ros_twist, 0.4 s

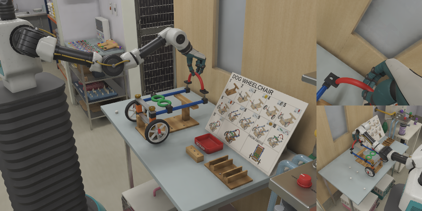R 656 -485 252, 4 0 -100, 97 -23 4, 8, tips 15 34 124, 23 58 125, 6 58 126, -10 42 56, -22 42 51. Base. Camera -383 -1444 734, 58 70 -42, 76 -65 -5

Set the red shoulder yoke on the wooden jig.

twist: {linear: {x: -0.001, y: 0.001, z: -0.001}, angular: {x: 0.00, y: 0.01, z: 0.00}}
gripper: {position: 0.000}
thumb: {thumb_x: 0.000, thumb_y: 0.000, thumb_z: 0.000}
index: {index_x: 0.000, index_y: 0.000, index_z: 0.000}
middle: {middle_x: 0.000, middle_y: 0.000, middle_z: 0.000}
ring: {ring_x: 0.000, ring_y: 0.000, ring_z: 0.000}
little: {little_x: 0.000, little_y: 0.000, little_z: 0.000}
cmd_vel: {linear: {x: 0.000, y: 0.000}, angular: {z: 0.000}}
